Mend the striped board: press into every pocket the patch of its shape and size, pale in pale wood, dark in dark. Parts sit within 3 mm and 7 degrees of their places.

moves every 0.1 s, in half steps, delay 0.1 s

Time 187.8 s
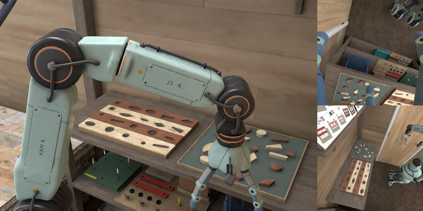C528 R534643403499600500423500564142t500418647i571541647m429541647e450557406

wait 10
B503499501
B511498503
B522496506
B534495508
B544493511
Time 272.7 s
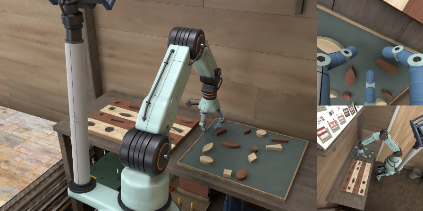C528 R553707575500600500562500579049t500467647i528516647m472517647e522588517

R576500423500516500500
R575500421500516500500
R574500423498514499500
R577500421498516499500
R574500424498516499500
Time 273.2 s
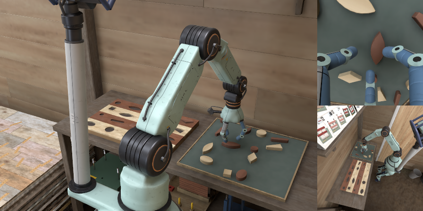C528 R574707554499600500572501569049t500467647i528516647m472517647e531585507

R572502424498516499500
R563512434498514499500
R549522449501514498500
R531528469501510498500
R517530484498506499500
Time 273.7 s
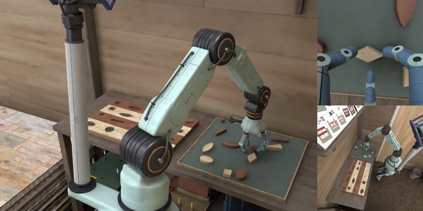C528 R589711539500600500581500559049t500467647i528516647m472517647e540587501

R508534494498504499500
R502532499
R500526500
R500516500
hold
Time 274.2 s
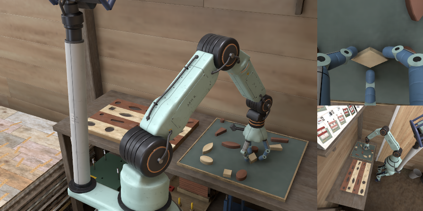C528 R590719538500600499582501558049t500467647i528516647m472517647e543591503

hold
hold
Rt500510500i496497500m509495500
hold
Rt500506500i496497500m505497500
Ri498499500
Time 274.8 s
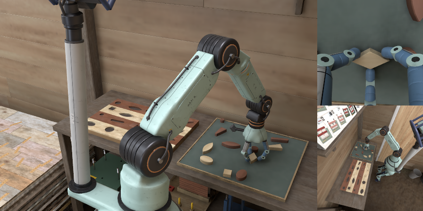C528 R590719538500600499582501558037t500475647i526514647m478513647e543591503

Rt500503499i495498498m505497498
Rt500504498
R500492500t500504498i495498498
R500476500t500504499m506497498
R492462506500494500500t500502500
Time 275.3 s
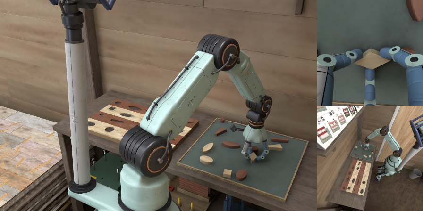C528 R590717538500600499582501558034t500478646i524513646m478512647e542590503

R477458515500486500500i495499499
R460462527500478500500m506498498
R442470540500470500500
R426482553500466500500m506499498
R413494562499464502500
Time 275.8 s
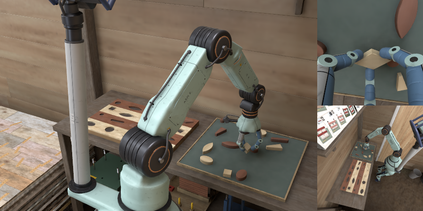C528 R580708545500600499569500572033t500478646i524513646m478512647e533583504

R411500563499464502500i495500499
R411500563500464500500
R408500565500466500500i494500499
R406500564499466502500
R408500565501464502500
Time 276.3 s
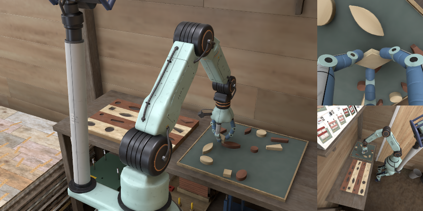C528 R555707562501600499541501591033t500479646i524513646m479512647e521582512

R411500563502464501500
R411500563500466500500
R406500566499464502500t500500499
R409500563501464502500
R411500563502466501500t500499500m506499498
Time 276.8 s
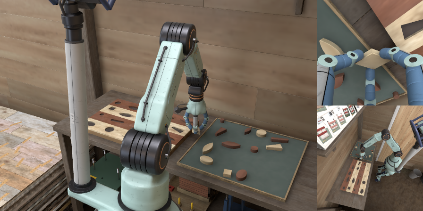C528 R530707579501600499509501600033t500478646i523514647m479512647e510585520

R408500565500466500500
R408500565499466502500t500502500i497498499m505497499
R408500565501464502500
R411500563502464501500
R422500554500468500500m505498498
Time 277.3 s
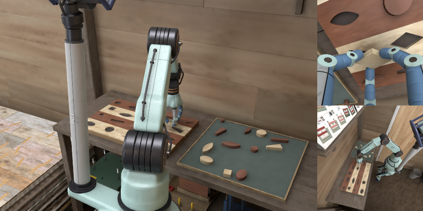C528 R505707597501600499476501597032t500479646i523513647m479511647e498593529

R439500542500472500500i495499499
R464500526502480501500
Rm504499498
Ri496500498
Rm505499498
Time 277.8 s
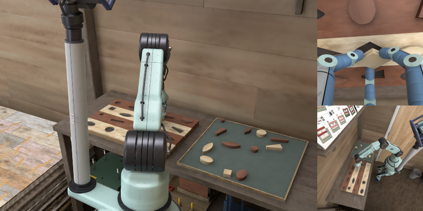C528 R494707605501600499459501591031t500479646i523512647m479511646e493596533

R500500500
R502506499500504500500i496500499
R505518495500512500500
R506524493499514502500
R503524497
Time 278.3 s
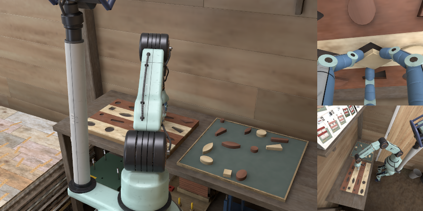C528 R495710604501600499464501593032t500479646i524513646m479511646e494597533

R501522498500502500500i495500499
R500516500m506500499
R500512500t500500499
R500512500t500499500
R500510500t500501500i495498499m505498498
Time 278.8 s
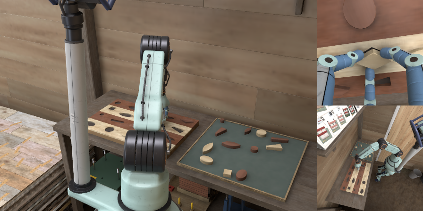C528 R495714604500600499466501594033t500479645i524513647m479512647e494600535

hold
hold
hold
R501502498500496500500
R501500496500492500500
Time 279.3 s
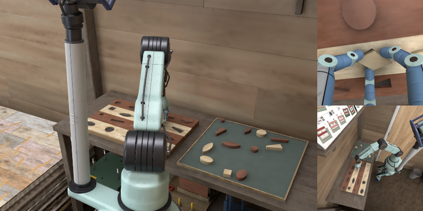C528 R495715604500600499465501594033t500479646i525513647m479511646e494600535

R503500497500490500500
R503500497500492500500
hold
R500500500500498500500
hold
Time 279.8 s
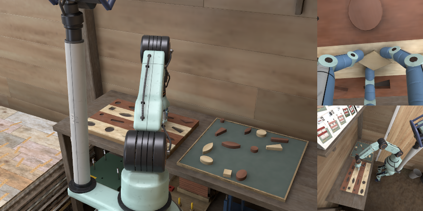C528 R495715603500600499459501591033t500479646i525513647m479511646e494599534

hold
Ri497499499m502500499
Rt500501500i500500501m501500500
Rt500498500i502501500m498501500
Rt500495500i504502500m497502500
Rt500488500i507505499m493505500
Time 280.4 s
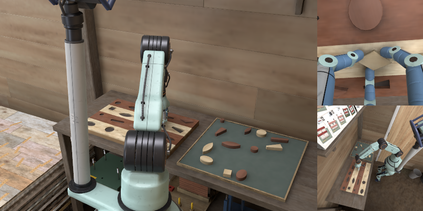C528 R495715603500600499459501591035t500478646i526514647m477512647e494599534

Ri507505499m494504500
Ri504503500
Ri498500500
hold
hold
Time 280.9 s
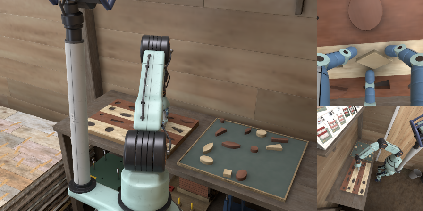C528 R495715603500600499459501591051t500467646i530518647m471516647e494599534

Rt500501500i498499499m503499499
Rt500503500i497498499m505497499
R500496500t500501500m502499499
R500488500t500502500i496497500m503498500
R497484497t500499501i501500501m497502501
R490486491
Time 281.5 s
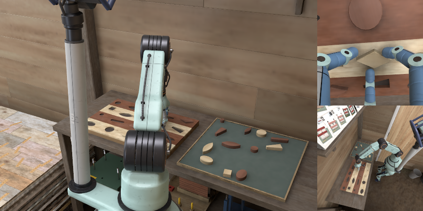C528 R495713603500600500459501591044t500469646i526515646m475514646e494598533

R480492482
R471498476
R475502479
R487508488
R495510497
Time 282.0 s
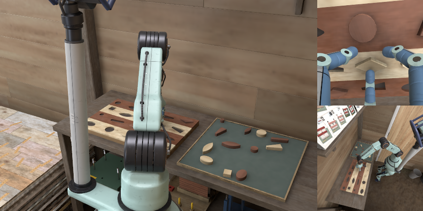C528 R490712598501600500459501591049t500468647i528516647m472516647e491594531

R498508499
R500506500
R500506500
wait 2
R505492497498498499500t500505500i496498500m503498501
R514478495498494499500
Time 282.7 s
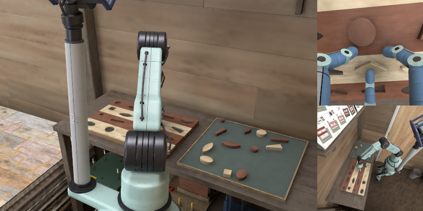C528 R490713598501600500459500591048t500468647i528516647m472516646e491594531

R536472489499488502500i496498500m504498500
R561476479499480502500t500504498i495497498m505497498
R584484473500476500500t500501500i499499500m502499500
R599490469498476499500
R606496466498476499500t500499501
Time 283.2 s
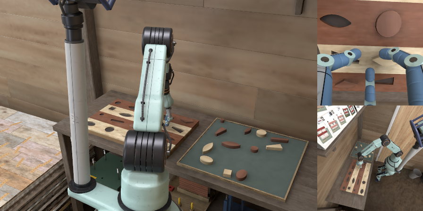C528 R505708593500600500445500584036t500474646i523513646m477513646e500589526

R607500464500476500500t500499500
R604500468501478498500
R606500468501478498500
R606500466498476499500
R602500465498476499500
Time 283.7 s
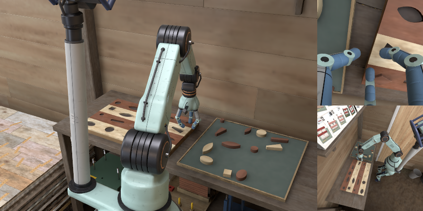C528 R534707584500600500428500570038t500473647i523513647m477513647e514588521

R606500466501476498500
R606500466501476498500
R607500464501476498500
R604500466500476500500
R604500466498476499500
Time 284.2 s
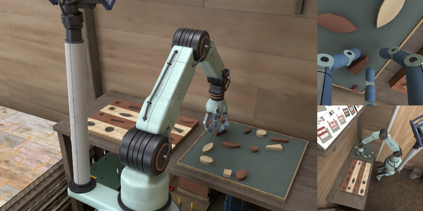C528 R562707574499600500414500551038t500473647i523513647m477513647e527591517

R604500466499476498500
R604500466501476498500
R604500466500478500500
R606500466500478500500
R604500468501476498500
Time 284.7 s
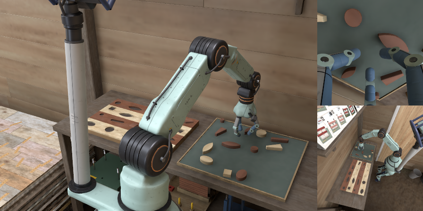C528 R591707565499600499405499531038t500473647i523513647m477513647e541599512

R604500466501476498500
R602502467501476498500
R588512472501478498500
R568524477501480498500
R543530487500484500500
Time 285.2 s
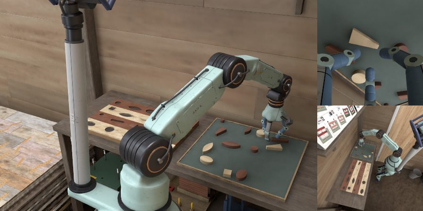C528 R617709557499600500400499509038t500473647i523513647m477513647e554614508

R522532494500490500500
R509534498501494498500
R502532501
R500524500
R500518500
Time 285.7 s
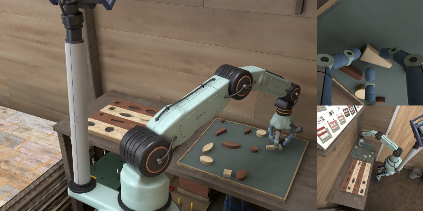C528 R622717555499600500400499502038t500473647i523513647m477513647e557621509

R500508500
hold
hold
Rt500506500i496498500m505497500
Rt500510500
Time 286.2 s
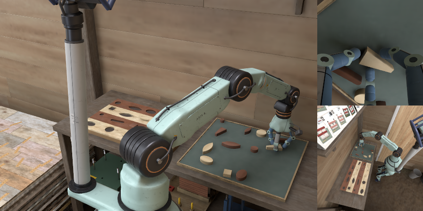C528 R622719555500600500400500502036t500474647i523513647m478513647e557621509

Rt500505500i495498500m505497500
Rt500505500i495498500m505497500
Ri495497500
Rt500503499i496498498m504498498
R500498500t500503498i496498497m505498497
R500484500
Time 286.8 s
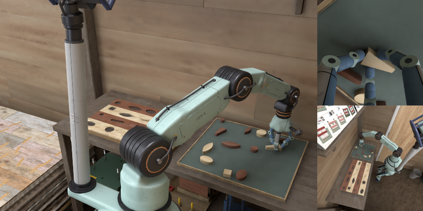C528 R622719555500600500400500502025t500481647i519511647m482510647e557621509

R498468501
R484460504500506500500
R468460510500510500500
R445464519500514500500
R427476524498518501500
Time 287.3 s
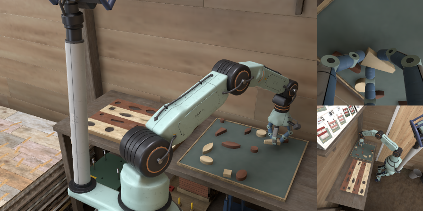C528 R617710557500600500400500507025t500481646i519511646m482510647e552610509

R413486531498520501500
R404496532500520500500
R402500532500518500500
R400500533499518502500
R402500534499518502500
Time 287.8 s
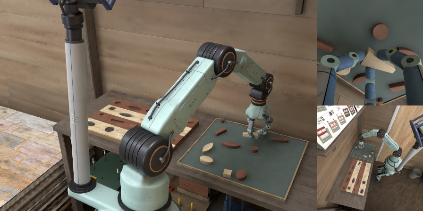C528 R592708565500600499403501525025t500481646i519511646m482510647e539598513

R400500535499520502500
R400500535500520500500
R402500532500518500500
R400500533501518502500
R402498534501518502500
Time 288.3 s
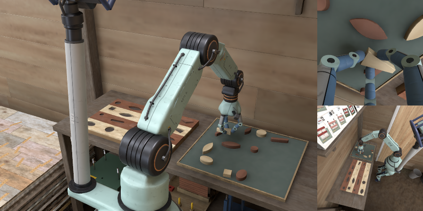C528 R565708574501600499409501542025t500481646i519511646m482510647e526591518

R402500532499518502500
R402500532500520500500
R402500532500520500500
R400500535499518502500
R402500534499518502500
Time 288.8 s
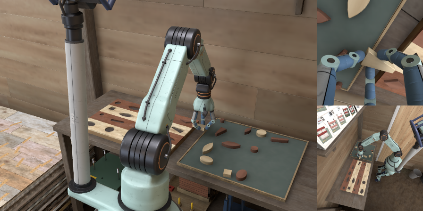C528 R538707583501600499418501558025t500481646i519511646m482510647e513589522

R406500533499518502500
R425500526502516501500
R448502517502514501500
R475500508499508502500
hold
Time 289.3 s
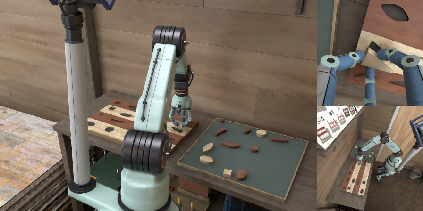C528 R519708590501600499428501569025t500481646i519511646m482510647e505589525

R500500500
hold
R500502500i496499499
R502514499
R504524499
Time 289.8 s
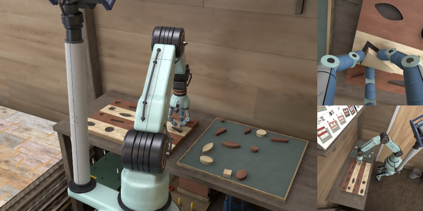C528 R518709590500600499428501569025t500481646i519511646m482510647e505590526

R504526499
R502524501
R500520500
R500512500
R500508500
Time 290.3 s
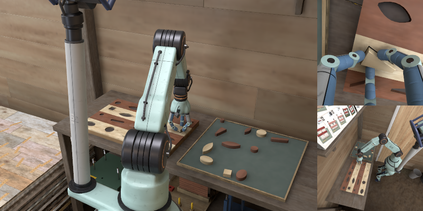C528 R519714590500600499428501569025t500481646i519511646m482510647e506593528

R500508500
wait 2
Rt500502499i497499499m503499499
Rt500501500i499500500m501499500
Rt500499500i501501500m499501500
Rt500497500i503502500m497502500
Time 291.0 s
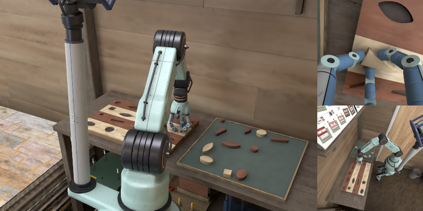C528 R519715590500600499428500569026t500481646i520512647m482510647e506593528

Rt500495500i505503500m495503500
Rt500493500i506503500m494503500
Rm495503500
Ri504502500m496503500
R500500500i503502500
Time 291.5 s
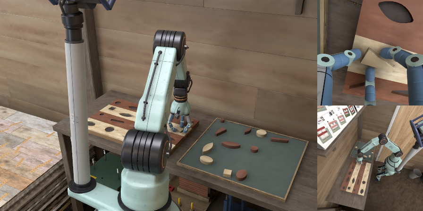C528 R519715590500600499428500569040t500473646i525515646m476514646e506593528

R498492499i500500501m499501501
R498484499t500503499i496498499m503498499
R495482495i495497499m504497499
R490488489t500499500i498499500m501499500
R482494483
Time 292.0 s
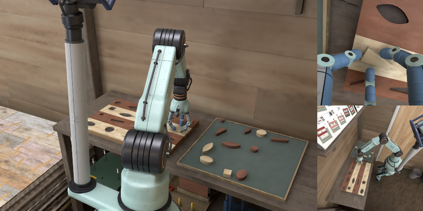C528 R518712589500600499428500569035t500475646i523513646m478513646e505591526

R477500479t500498501
R484506483
R494510492
R499510498
R500508500
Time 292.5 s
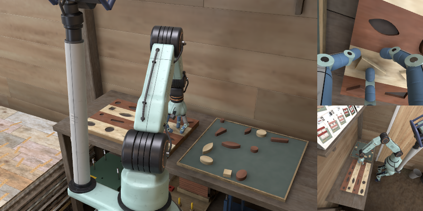C528 R514713586500600500428500569038t500473647i524514646m477513646e504589525

hold
hold
R504492499m498501502
R513478499
R535472501500502500500
R557476503m501500500
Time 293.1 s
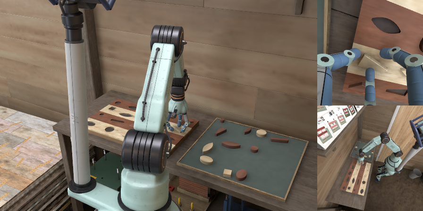C528 R518710586500600500428500570039t500473647i524514646m476514647e505587524

R581482505
R596490505
R600496506500502500500
R600500506
R600500506
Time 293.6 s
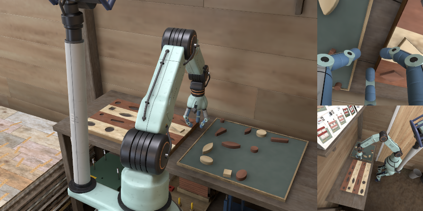C528 R543707587499600500429500571039t500473647i524514646m476514647e517592523

R600500504
R600500504
R602500506501502498500
R600502506
R598502505
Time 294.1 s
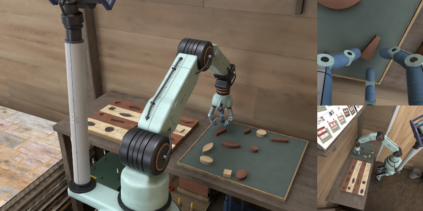C528 R573707589499600499430500571039t500473647i524514646m476514647e530603524

R598500505500502500500
R598502505
R586512504
R567524503
R541530503
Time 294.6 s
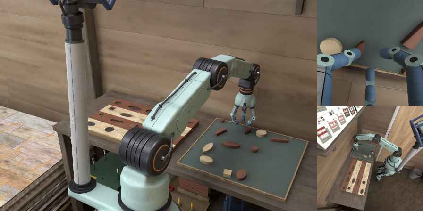C528 R594710590499600499430500572039t500473647i524514646m476514647e542623525

R522534502501502498500
R510534503
R502532501
R500524500
R499514502
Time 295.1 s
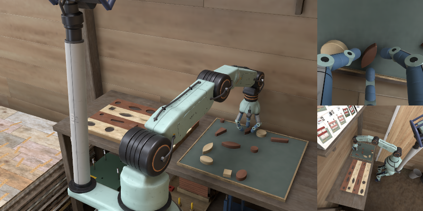C528 R597718590499600499431500572039t500473647i524514646m476514647e544631526

R500508500
R500504500
hold
hold
Rt500506500i495497500m505497499
Rt500511500i490494500
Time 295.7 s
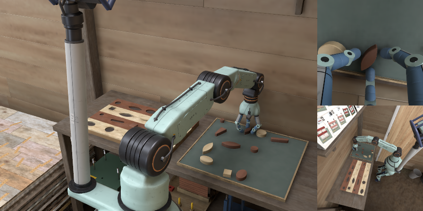C528 R597719590500600499431500572036t500475647i523513647m477513647e544632526

Rt500505500m505497500
Rt500505500i495497500m504497500
Rt500503499i498498499m502498499
Rt500505498i497498498m503498498
R500498500
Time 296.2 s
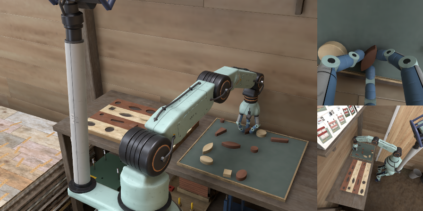C528 R597719590500600499431500572025t500480647i517510647m481511647e544632526

R500484500i497497498
R498468499
R486458496500508500500
R472456497500520500500
R452462493500528500500
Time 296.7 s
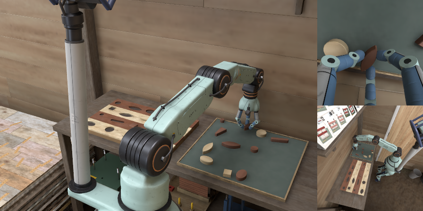C528 R594711590500600500436500577024t500481647i516510647m482511646e542623525

R437476489500534500500
R425488486500536500500
R417496486498536501500m502497499
R415498486498536501500
R413498485500536500500
